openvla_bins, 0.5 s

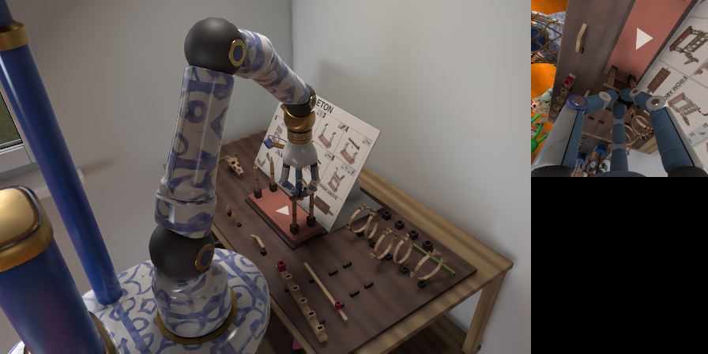R 89 32 1097, 5 83 56, 88 -30 37, 10, tips 0 -12 145, 11 4 147, -14 6 147. Base. Camera 833, -6 -82 -57

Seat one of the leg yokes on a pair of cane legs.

128 127 128 128 128 128 32 128 125 129 133 130 128 125 130 128 128 128 128
